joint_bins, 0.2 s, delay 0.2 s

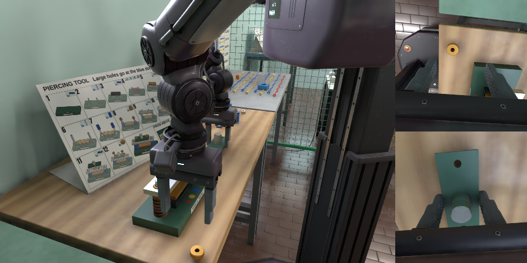R joints 66 73 -123 132 -45 -40 76, 195 -248 30, 0 1 -100, 85 -53 0, 52. L joints 96 43 -124 119 -61 -10 41, 365 174 107, 0 0 -100, 85 -52 0, 72. Torso joints 813. Base. Camera 422 571 427, -17 -90 -39, -98 19 0

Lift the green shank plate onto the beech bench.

127 127 128 126 131 128 126 97 128 128 128 128 128 128 128 167 128 128 128 128
